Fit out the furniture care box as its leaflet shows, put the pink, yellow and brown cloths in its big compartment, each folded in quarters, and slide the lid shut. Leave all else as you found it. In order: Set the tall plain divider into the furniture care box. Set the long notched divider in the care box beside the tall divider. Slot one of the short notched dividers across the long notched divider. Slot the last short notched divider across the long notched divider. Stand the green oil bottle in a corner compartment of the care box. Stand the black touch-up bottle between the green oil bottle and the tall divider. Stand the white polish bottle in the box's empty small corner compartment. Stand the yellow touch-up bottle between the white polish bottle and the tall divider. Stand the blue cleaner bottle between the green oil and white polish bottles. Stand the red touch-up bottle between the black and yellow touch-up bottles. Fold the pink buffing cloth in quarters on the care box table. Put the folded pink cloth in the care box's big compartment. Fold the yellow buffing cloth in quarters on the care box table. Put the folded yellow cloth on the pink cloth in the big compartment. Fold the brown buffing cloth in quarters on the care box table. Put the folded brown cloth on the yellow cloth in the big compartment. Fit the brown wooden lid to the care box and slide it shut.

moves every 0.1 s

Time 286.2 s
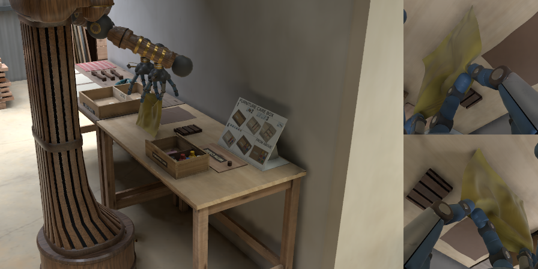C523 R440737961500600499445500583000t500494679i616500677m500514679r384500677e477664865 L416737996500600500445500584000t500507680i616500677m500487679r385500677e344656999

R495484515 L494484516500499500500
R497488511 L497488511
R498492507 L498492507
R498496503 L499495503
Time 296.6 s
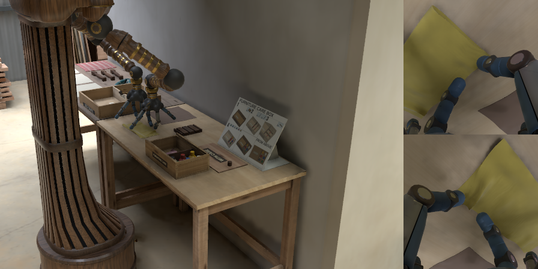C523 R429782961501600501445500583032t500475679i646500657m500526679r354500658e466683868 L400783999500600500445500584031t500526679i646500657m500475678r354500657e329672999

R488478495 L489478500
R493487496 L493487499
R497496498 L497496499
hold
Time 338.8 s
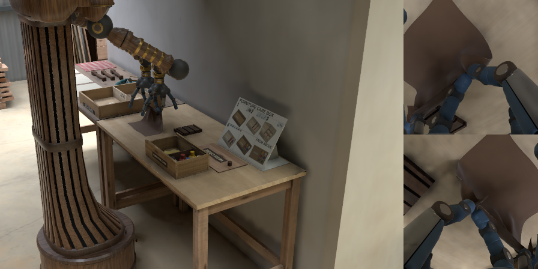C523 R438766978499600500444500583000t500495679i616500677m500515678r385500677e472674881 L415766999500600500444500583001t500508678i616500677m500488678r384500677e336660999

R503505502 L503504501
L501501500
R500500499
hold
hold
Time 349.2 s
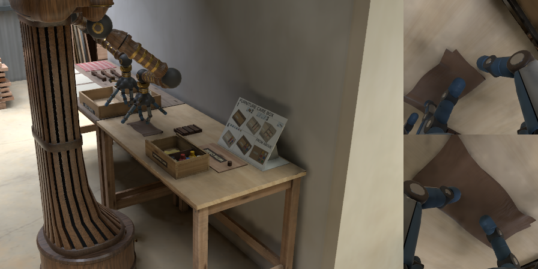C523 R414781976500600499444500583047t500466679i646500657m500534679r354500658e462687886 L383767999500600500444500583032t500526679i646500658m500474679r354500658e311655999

R496509519 L495481514e493477508
R497512519 L495480514e493477507
R498514514 L496479514
R498515509 L497479512
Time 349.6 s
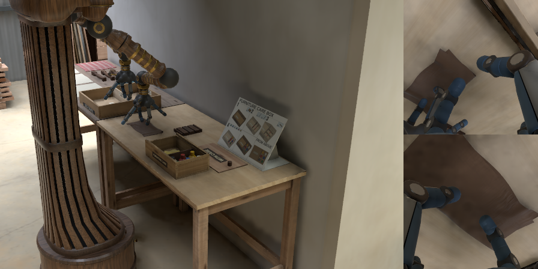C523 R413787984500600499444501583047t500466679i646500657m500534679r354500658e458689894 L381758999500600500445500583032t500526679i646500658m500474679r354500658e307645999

R499515503 L498481510
R499513500 L499485507
R500510498 L499489504
R500506498 L500493502
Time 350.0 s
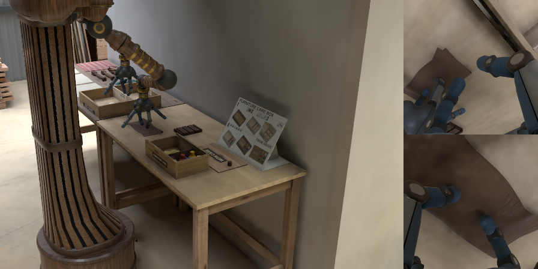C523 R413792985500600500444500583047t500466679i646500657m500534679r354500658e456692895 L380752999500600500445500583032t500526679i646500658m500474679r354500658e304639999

R500503499 L500496501
hold
hold
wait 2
R500499498
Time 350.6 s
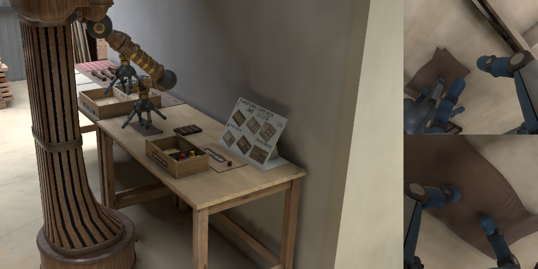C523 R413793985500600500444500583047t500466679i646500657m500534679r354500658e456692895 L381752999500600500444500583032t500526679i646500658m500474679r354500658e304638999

R500498498 L500499498
hold
hold
hold
R500501499
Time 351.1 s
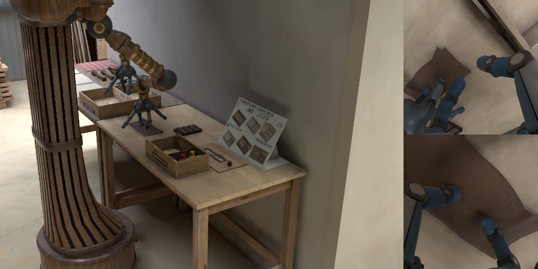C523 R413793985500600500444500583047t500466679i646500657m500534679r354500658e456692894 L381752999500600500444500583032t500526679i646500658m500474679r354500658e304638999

R500503499
hold
hold
hold
R500500498
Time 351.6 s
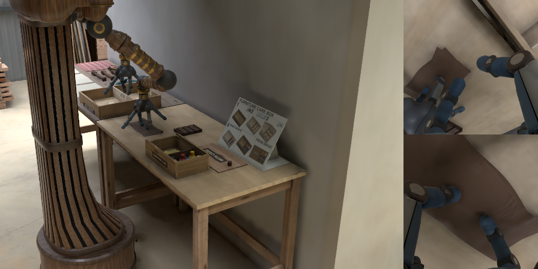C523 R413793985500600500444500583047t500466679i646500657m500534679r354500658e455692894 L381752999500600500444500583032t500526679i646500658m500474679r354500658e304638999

hold
R499501499
R499500499
hold
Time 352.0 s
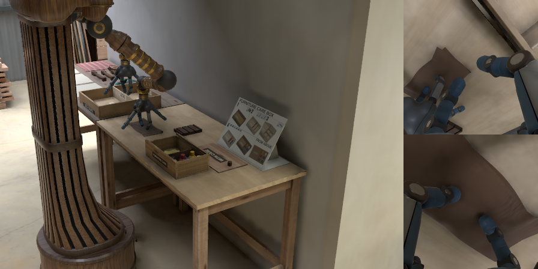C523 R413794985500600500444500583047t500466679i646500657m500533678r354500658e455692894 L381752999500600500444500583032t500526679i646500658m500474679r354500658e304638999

R500500498
R500501499
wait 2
Rt500503500m500498501
Rt500505500m500496501
Rt500505500m500496500
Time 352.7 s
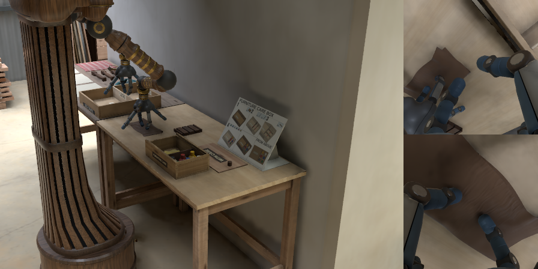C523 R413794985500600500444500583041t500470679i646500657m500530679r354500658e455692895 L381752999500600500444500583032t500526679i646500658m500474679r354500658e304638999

R500501498t500505500m500495500
Rt500505500m500495500
Rt500505500
Rt500505500m500495500
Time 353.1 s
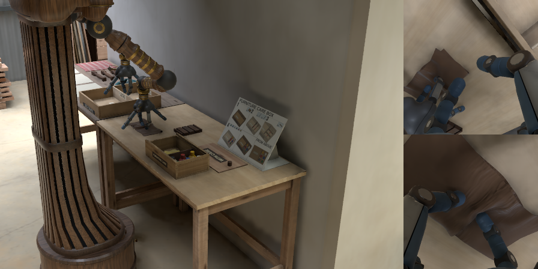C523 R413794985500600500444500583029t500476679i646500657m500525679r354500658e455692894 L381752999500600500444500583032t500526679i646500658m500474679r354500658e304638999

Rt500505500m500495500
Rt500505500
Rt500505500m500496500
Rt500505500m500496500
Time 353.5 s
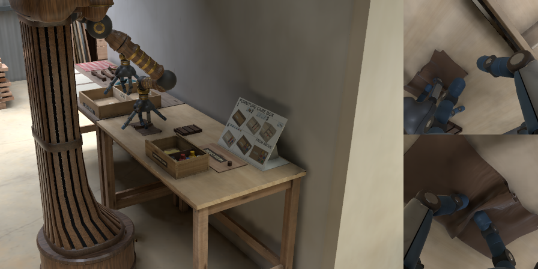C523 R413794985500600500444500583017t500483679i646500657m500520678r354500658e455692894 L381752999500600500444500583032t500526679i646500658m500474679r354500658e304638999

R500500498t500505500m500496500
Rt500505500m500496500
Rt500505500m500496500
Rt500505500m500496500
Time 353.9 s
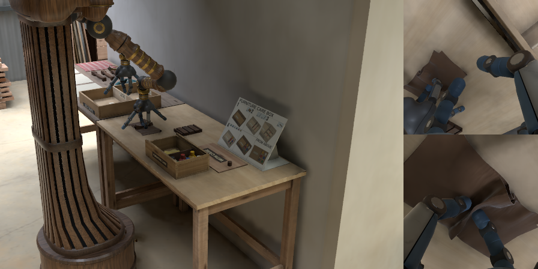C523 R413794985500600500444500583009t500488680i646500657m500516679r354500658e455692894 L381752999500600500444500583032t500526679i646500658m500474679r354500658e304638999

R499501499t500506499m500495500
Rt500502499m500494500
R500501499t500504498i499500501m500496498
Rt500507496i497500503m500492495r503500503
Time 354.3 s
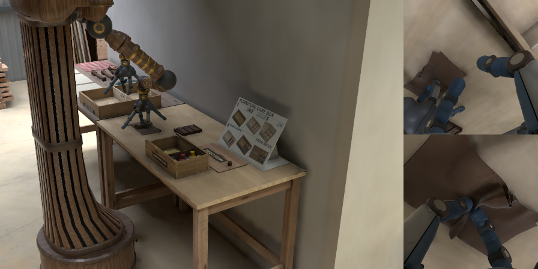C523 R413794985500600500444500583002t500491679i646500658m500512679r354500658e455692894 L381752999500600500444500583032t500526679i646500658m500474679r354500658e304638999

Rt500509496i492500507m500491495r508500507
Ri491500508m500491495r509500508 L500499498
Ri491500507r509500507
Ri491500506r509500506
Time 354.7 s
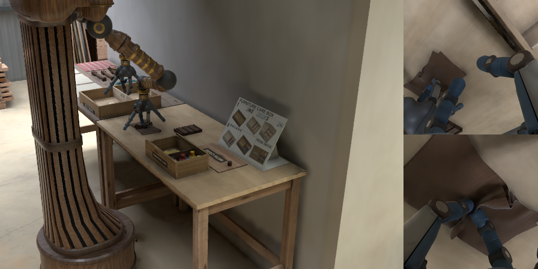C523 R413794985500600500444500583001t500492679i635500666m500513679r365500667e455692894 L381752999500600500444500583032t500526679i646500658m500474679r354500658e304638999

Ri492500505r507500505
Ri492500505r508500505
R500502498i492500505r508500505
Ri492500505r505500503
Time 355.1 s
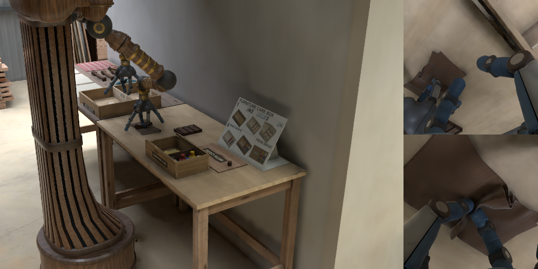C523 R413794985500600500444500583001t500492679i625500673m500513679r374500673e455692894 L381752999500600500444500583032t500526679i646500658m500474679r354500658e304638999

R499501498i494500503r504500502
Rr503500502
R500501499i498500501r503500501
Ri497500501
hold
Ri497500501r504500502
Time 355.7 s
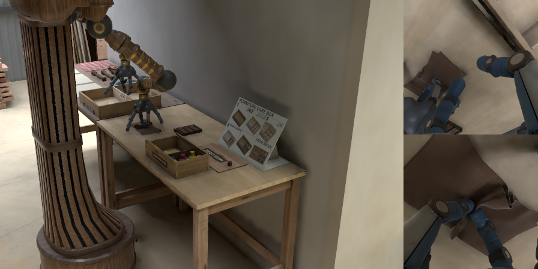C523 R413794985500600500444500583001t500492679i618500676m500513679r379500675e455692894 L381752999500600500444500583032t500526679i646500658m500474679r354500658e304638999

Ri498500501r505500502
hold
R499500498
Ri499500500
R500501499
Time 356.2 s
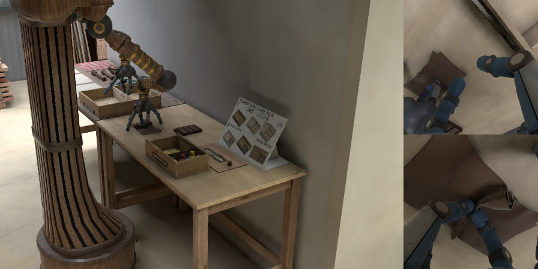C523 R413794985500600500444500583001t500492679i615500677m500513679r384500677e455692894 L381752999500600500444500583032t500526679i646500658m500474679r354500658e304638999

hold
hold
R500495499
R500490498
R500487499
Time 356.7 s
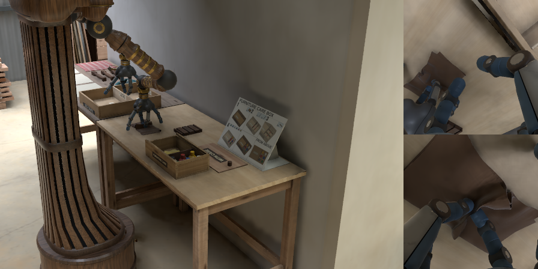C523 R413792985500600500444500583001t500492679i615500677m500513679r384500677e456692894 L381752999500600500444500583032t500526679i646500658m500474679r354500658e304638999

R499485499
R499483499
R499483498
R499484498
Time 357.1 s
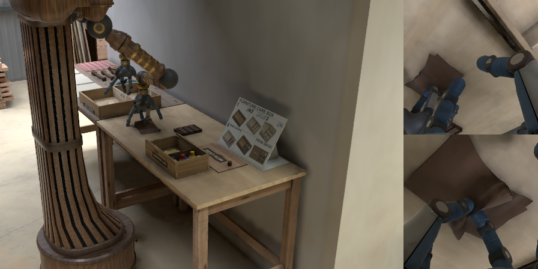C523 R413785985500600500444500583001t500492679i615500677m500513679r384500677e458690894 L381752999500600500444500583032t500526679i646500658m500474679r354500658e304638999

R500485499
R500490499
hold
hold
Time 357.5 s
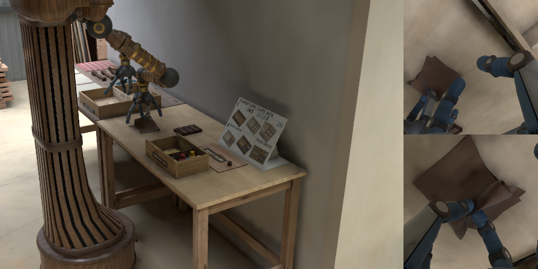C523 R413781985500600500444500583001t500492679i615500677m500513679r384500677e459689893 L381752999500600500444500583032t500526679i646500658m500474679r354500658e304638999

hold
hold
R500495499
R500489499
R500481498
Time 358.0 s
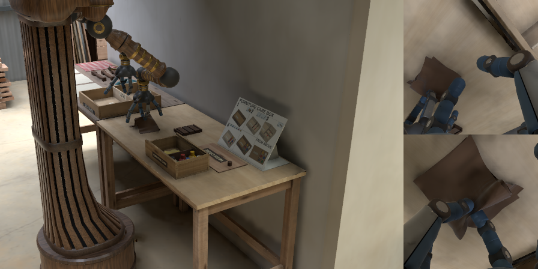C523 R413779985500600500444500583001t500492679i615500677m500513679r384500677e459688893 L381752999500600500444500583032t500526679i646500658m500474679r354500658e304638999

R500474497e509489501
R500467496e511486500
R500463495e510487499
R501465492e510488496
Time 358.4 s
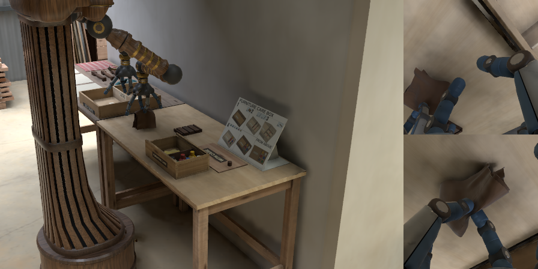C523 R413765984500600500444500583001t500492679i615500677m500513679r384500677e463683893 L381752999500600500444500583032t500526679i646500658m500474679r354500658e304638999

R503468488e511488493
R506469480e512488485
R510471472e513487476
R512474466e512487469
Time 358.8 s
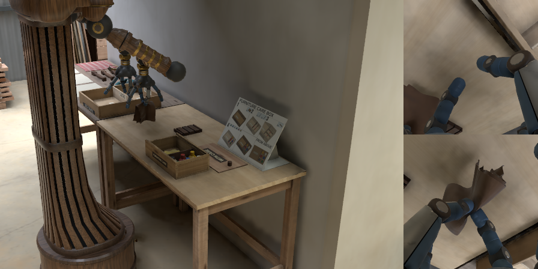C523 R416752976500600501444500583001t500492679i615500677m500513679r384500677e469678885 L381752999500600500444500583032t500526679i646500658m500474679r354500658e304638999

R513478462e511487465
R513485463e509489464
R512490464e506490464
R512493464e504490463
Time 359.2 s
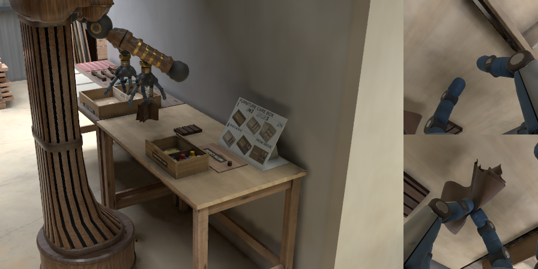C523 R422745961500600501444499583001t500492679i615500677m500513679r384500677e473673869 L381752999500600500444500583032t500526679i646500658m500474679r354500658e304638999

R512495464e503489462
R512496462
R512495461
R513495461
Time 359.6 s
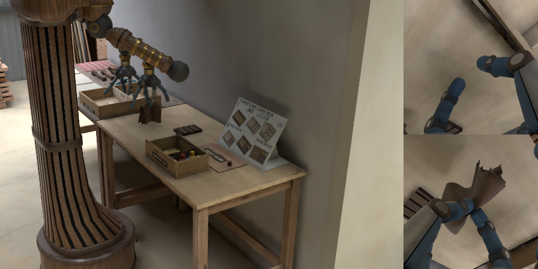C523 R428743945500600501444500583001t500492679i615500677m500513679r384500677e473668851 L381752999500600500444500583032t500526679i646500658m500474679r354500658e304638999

R513497461
R514497461
R514497460
R514498461
